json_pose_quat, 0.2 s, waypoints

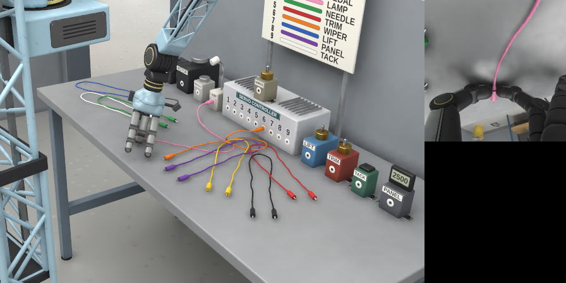R 482 169 4, -25 10 -96, -65 -75 9, 6, tips 0 -18 156, 30 125 157, 0 11 159, -30 125 156. Camera -595 -1159 866, 65 61 -45, 70 -72 4
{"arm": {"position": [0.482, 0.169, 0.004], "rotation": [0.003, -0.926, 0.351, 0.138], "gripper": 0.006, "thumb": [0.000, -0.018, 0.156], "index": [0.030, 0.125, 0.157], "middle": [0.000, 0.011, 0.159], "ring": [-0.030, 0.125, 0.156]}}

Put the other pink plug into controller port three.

{"arm": {"position": [0.481, 0.169, 0.001], "rotation": [0.001, -0.926, 0.352, 0.140], "gripper": 0.000, "thumb": [0.000, -0.007, 0.151], "middle": [0.000, -0.009, 0.146]}}
